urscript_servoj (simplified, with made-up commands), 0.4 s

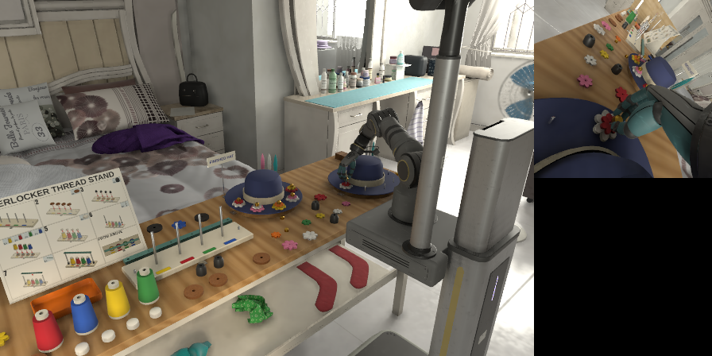R joints 27 67 -20 56 -127 -83 49, 504 -214 73, 0 0 -100, 26 96 0, 9, tips 12 28 104, 20 49 105, 4 51 105. Torso joints 549. Base. Camera -521 1059 784, 71 -58 -40, -64 -77 -2
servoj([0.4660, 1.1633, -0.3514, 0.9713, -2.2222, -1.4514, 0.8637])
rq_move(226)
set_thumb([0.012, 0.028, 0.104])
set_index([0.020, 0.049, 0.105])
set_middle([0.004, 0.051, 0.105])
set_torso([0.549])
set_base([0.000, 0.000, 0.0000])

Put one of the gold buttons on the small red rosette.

servoj([0.4670, 1.1729, -0.3504, 0.9670, -2.2201, -1.4453, 0.8601])
rq_move(255)
set_thumb([0.013, 0.041, 0.100])
set_index([0.018, 0.042, 0.103])
set_middle([0.004, 0.044, 0.102])
set_base([0.000, 0.000, 0.0001])
